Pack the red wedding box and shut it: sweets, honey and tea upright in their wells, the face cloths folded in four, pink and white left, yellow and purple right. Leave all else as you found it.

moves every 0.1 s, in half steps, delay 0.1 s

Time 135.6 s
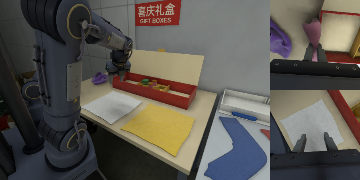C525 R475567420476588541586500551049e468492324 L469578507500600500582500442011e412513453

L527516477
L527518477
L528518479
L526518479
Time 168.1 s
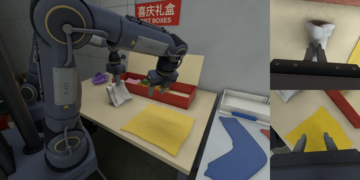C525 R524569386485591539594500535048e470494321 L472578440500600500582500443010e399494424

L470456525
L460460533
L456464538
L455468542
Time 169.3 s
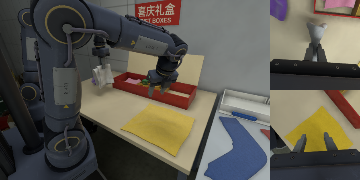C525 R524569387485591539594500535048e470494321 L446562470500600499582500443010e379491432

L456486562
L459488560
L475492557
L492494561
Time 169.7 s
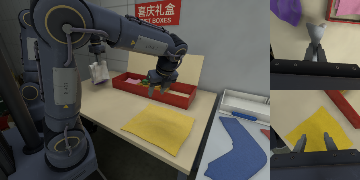C525 R524569387485591539594500535048e470494321 L436559485500600499582500443010e377492435

L512498560
L525500559
L533502558
L533502558
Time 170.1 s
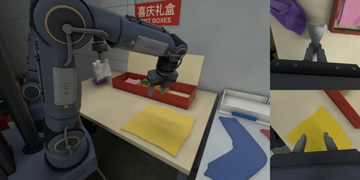C525 R524569387485591539594500535048e470494321 L441559498499600499582500443010e388496441

L533502558
L533502558
L533502558
L532502556
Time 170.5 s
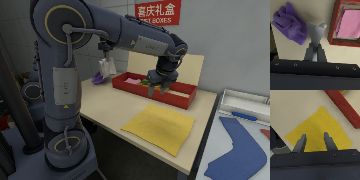C525 R524569387485591539594500535048e470494321 L448560511499600499582500443010e399504450

L530506546
L528512533
L524520513
L521526497
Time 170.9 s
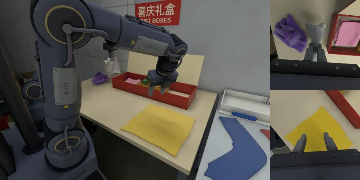C525 R524569387485591539594500535048e470494321 L455563518500600499582500443010e407513457

L520528486
L519530485
L520528482
L522524481
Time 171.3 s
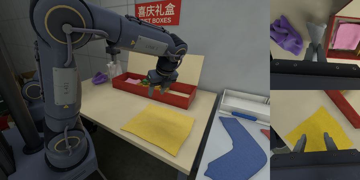C525 R524569387485591539594500535048e470494321 L459569516500600500583500444010e409513456

L526520479
L528518479
L529518478e523506487
L527518477
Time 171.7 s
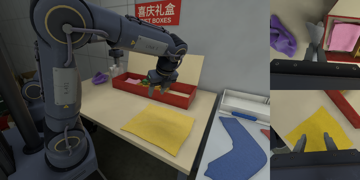C525 R524569387485591539594500535048e470494321 L466574511500600500582500443010e413514454

L527516477
L528514479
L529516478
L529516478
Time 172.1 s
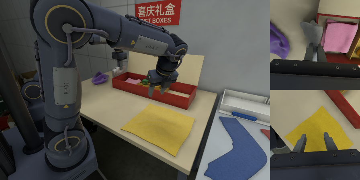C525 R524569386485591539594500535048e470494321 L471577507500600500582500443010e416515452

L529516476
L529514476
L528514479
L526514479
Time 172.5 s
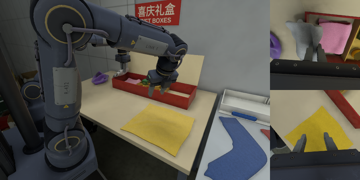C525 R524569386485591539594500535048e470494321 L479581502500600500582500443010e420517450

L519510485
L511504491
L502502495
hold
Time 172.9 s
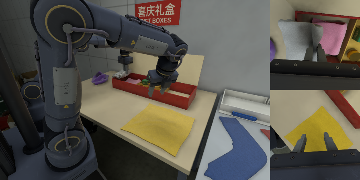C525 R524569386485591539594500535048e470494321 L482583500500600500582500443010e422518450

hold
hold
hold
hold
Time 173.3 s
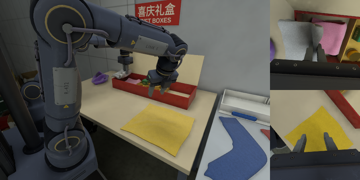C525 R524569386485591539594500535048e470494321 L482583500500600500582500443010e422518450

hold
L503502497
L507504492
L511508486
L516510482
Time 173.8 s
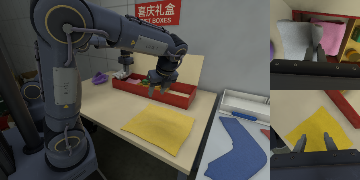C525 R524569386485591539594500535048e470494321 L484584498500600500583500444010e423519449

L519512478500502500500
L520514476
L521516477
L520516480
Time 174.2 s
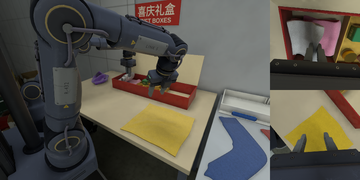C525 R524569386485591539594500535048e470494321 L488587494499600500582500443010e426520447

L519516483
L517516484501500497500
L517516484
L515514484
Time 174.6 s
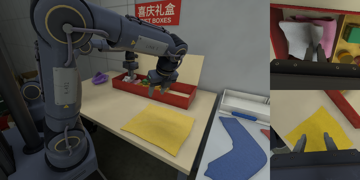C525 R524569386485591539594500535048e470494321 L493591490500600500582500443010e429522446

L511510491
L508506494
L503502497
hold
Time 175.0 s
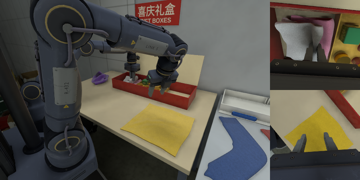C525 R524569386485591539594500535048e470494321 L495593489500600500582500443010e430524445

hold
L497498499500500500524
hold
hold
hold
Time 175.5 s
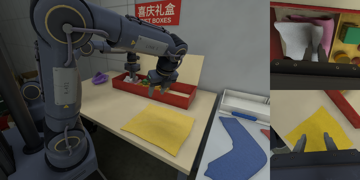C525 R524569386485591539594500535048e470494321 L495593488500600500582500443028e430523445

hold
hold
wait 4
L498492501
L498484501
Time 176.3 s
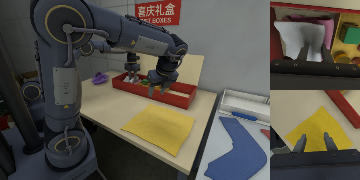C525 R524569386485591539594500535048e470494321 L495593489500600500582500443034e430523445

L497472499
L497462499
L496454500
L496450500
